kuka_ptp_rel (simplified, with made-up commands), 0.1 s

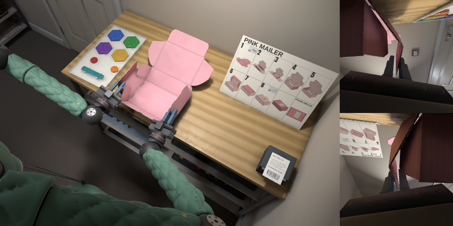R joints 45 61 -100 109 -69 -73 -67, 681 -344 113, 98 6 17, -1 95 -31, 14. L joints 45 24 -97 105 -48 -89 -97, 678 -53 116, 100 1 1, -1 95 31, 14. Torso joints 916. Base. Camera 216 -646 1095, 40 28 -87, 54 -84 -2

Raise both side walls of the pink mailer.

R: PTP_REL {A1 -0.40, A2 0.45, A3 0.08, A4 0.91, A5 0.00, A6 -0.54, A7 -0.26}
L: PTP_REL {A1 -0.22, A2 0.14, A3 -0.10, A4 0.65, A5 -0.27, A6 -0.45, A7 -0.32}
